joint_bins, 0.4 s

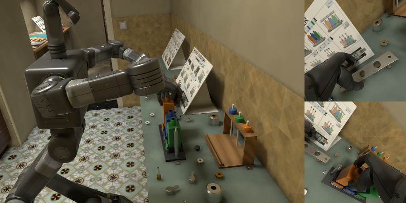R joints 107 16 -99 113 -116 84 -81, 439 19 985, 0 0 -100, 100 0 0, 45, tips 15 15 124, 24 75 125, 6 75 125, -10 42 56, -22 42 51. L joints 87 63 -98 115 48 -60 66, 490 266 882, 0 0 -100, -100 0 0, 67, tips 15 -6 125, 24 -88 125, 6 -88 125, -10 -40 66, -22 -40 59. Torso joints 277. Base. Camera 315 -964 1470, 5 90 -43, 99 -8 -7

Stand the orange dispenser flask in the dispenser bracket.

126 127 126 128 124 127 130 79 128 128 128 128 128 128 128 128 128 128 128 128 128 128 128 128 128 128 128 128 128 128 177 128 128 128 128 128 128 128 128 128 128 128 128 128 128 128 128 128 128 128
